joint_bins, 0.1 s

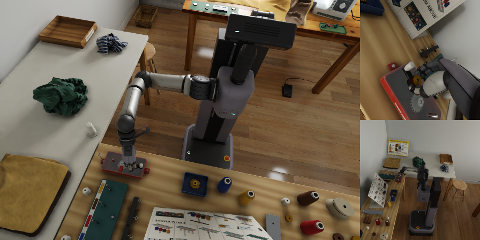R joints 118 100 71 106 -88 -63 -7, 433 -406 831, -1 0 -100, 98 21 -1, 23, tips 13 22 104, 21 56 105, 4 58 105, -8 34 52. Torso joints 610. Base. Camera 761 -202 1728, -55 -3 -83, -14 99 6

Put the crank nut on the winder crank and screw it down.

128 122 125 117 142 120 101 54 128 130 128 128 128 128 128 127 128 128 128 129 128 128 128 128
